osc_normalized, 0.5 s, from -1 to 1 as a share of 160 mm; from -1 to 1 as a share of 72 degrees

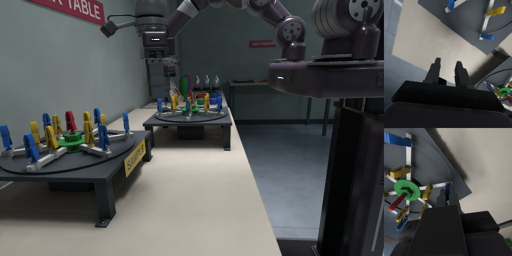R 550 -236 172, 0 0 -100, 87 -49 0, 11. L 473 233 234, -1 0 -100, 37 -93 0, 36. Base. Camera 347 750 291, 9 -96 -27, -100 -8 -3

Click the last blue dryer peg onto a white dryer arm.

[0.004, 0.006, -0.076, -0.001, -0.006, 0.007, 1.00, 0.000, 0.000, 0.000, 0.000, 0.000, 0.000, 0.23, 0.000, 0.000, 0.000]
